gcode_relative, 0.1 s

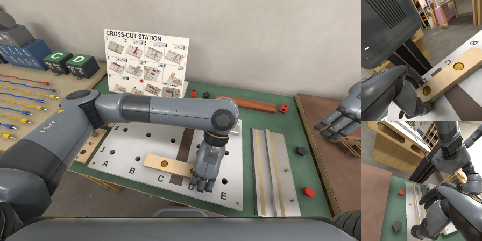R 367 -472 174, 0 1 -100, -65 76 1, 53, tips 17 12 124, 27 81 125, 6 81 125, -16 81 121. L 261 -58 72, 0 3 -100, 96 -27 0, 40, tips 17 -18 123, 26 -74 124, 6 -74 124, -15 -74 121. Base. Head 0 53. Camera 124 0 535, 60 0 -80, 0 -100 0

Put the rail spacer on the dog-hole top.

T2 G91 G1 X0.0 Y0.0 Z0.0 A0.0 B0.0 C0.0 S41.4
T2 M100 (thumb) -0.1 1.2 -0.1
T2 M100 (index) 0.1 -1.6 -0.1
T2 M100 (middle) 0.0 -1.5 0.0
T2 M100 (ring) 0.0 -1.5 0.2
